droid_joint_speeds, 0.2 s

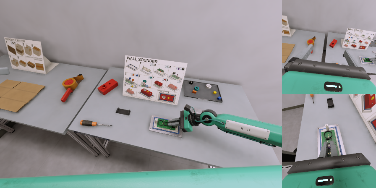R joints 38 68 -75 118 -87 27 -48, 444 -193 53, 21 73 -65, 96 -27 1, 11. L joints 11 55 45 133 -98 95 7, 442 456 474, 83 -25 -50, -30 -95 -2, 110. Torso joints 746. Base. Head -2 49. Camera 132 -3 684, 66 -3 -75, -4 -100 0

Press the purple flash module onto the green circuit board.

[-0.01, -0.01, 0.00, -0.01, 0.00, -0.01, -0.01, 1.00, 0.00, 0.00, 0.00, 0.00, 0.00, 0.00, 0.00, 0.00, 0.000, 0.000, 0.000, 0.00, 0.00, 0.00]
